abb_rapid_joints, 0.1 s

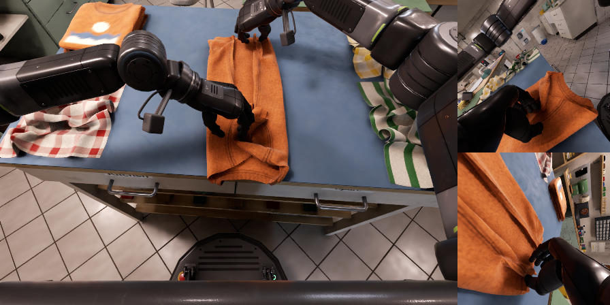R joints 91 17 -87 52 95 -49 -63, 714 -76 886, 47 -16 -87, 14 98 -11, 26, tips 15 26 124, 21 67 125, 4 68 125, -13 68 122, -28 70 109. L joints 84 40 -82 117 94 -49 -18, 379 -5 892, 0 -16 -99, -1 99 -16, 27, tips 15 -26 124, 21 -68 125, 4 -68 125, -13 -69 122, -28 -71 109. Torso joints 229. Base. Head 0 56. Camera 113 0 1297, 47 0 -88, 0 -100 0
T_ROB_R: MoveAbsJ [91.4,17.4,-86.5,51.8,94.6,-48.9,-62.6], vmax, fine, tool0;
T_ROB_R: g_MoveTo 26.1;
T_ROB_R: Set_thumb [14.6,26.3,124.2];
T_ROB_R: Set_index [21.0,67.3,125.1];
T_ROB_R: Set_middle [4.0,67.6,125.4];
T_ROB_R: Set_ring [-12.7,68.0,121.6];
T_ROB_R: Set_little [-27.6,69.9,109.3];
T_ROB_L: MoveAbsJ [83.6,39.8,-82.4,116.7,94.3,-49.4,-18.1], vmax, fine, tool0;
T_ROB_L: g_MoveTo 27.1;
T_ROB_L: Set_thumb [15.0,-25.9,124.4];
T_ROB_L: Set_index [21.2,-67.9,125.3];
T_ROB_L: Set_middle [4.2,-68.1,125.2];
T_ROB_L: Set_ring [-12.6,-68.6,121.5];
T_ROB_L: Set_little [-27.9,-70.5,109.4];
Set_torso [229.3];
Set_base [0.0,0.0,0.0];
Set_head [-0.1,56.1];

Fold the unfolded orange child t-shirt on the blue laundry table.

T_ROB_R: MoveAbsJ [90.9,16.9,-85.9,51.7,94.7,-48.1,-62.9], vmax, fine, tool0;
T_ROB_R: g_MoveTo 28.8;
T_ROB_R: Set_thumb [14.6,24.7,124.3];
T_ROB_R: Set_index [21.0,68.9,125.0];
T_ROB_R: Set_middle [4.1,68.0,125.4];
T_ROB_R: Set_ring [-12.7,68.3,121.6];
T_ROB_R: Set_little [-27.6,71.3,109.3];
T_ROB_L: MoveAbsJ [83.8,40.6,-82.4,116.8,94.8,-50.3,-18.7], vmax, fine, tool0;
T_ROB_L: g_MoveTo 30.1;
T_ROB_L: Set_thumb [15.1,-24.2,124.4];
T_ROB_L: Set_index [21.2,-69.3,125.3];
T_ROB_L: Set_middle [4.2,-69.7,125.2];
T_ROB_L: Set_ring [-12.6,-70.2,121.5];
T_ROB_L: Set_little [-27.9,-72.0,109.4];
Set_head [0.0,56.0];
